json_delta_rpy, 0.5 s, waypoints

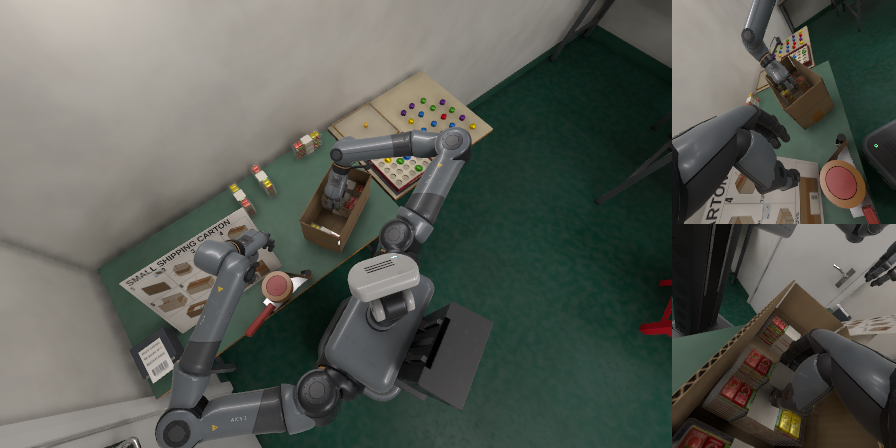R 364 -352 907, -1 0 -100, -5 100 0, 32, tips 17 22 123, 26 70 125, 6 71 124, -14 43 56. L 430 -8 1079, -1 9 -100, -5 99 9, 43, tips 17 -17 123, 26 -77 125, 6 -77 124, -13 -40 67. Base. Camera 79 119 1968, 21 -33 -92, -87 -49 -2

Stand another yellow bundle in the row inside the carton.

{"right": {"position": {"x": 0.0, "y": -3.8, "z": -5.7}, "rotation": {"roll": -11.0, "pitch": -0.8, "yaw": 0.0}, "grip": 0.18, "thumb": {"thumb_x": 2.1, "thumb_y": 18.0, "thumb_z": -4.1}, "index": {"index_x": -0.9, "index_y": -9.3, "index_z": -2.1}, "middle": {"middle_x": 0.0, "middle_y": -8.2, "middle_z": -2.0}, "ring": {"ring_x": 0.2, "ring_y": 0.1, "ring_z": 0.0}}, "left": {"position": {"x": 0.0, "y": 0.1, "z": 0.1}, "thumb": {"thumb_x": -0.1, "thumb_y": 0.0, "thumb_z": 0.0}, "index": {"index_x": -0.4, "index_y": -0.2, "index_z": 0.0}, "middle": {"middle_x": 0.0, "middle_y": -0.1, "middle_z": 0.0}, "ring": {"ring_x": 0.0, "ring_y": 0.2, "ring_z": 0.0}}}
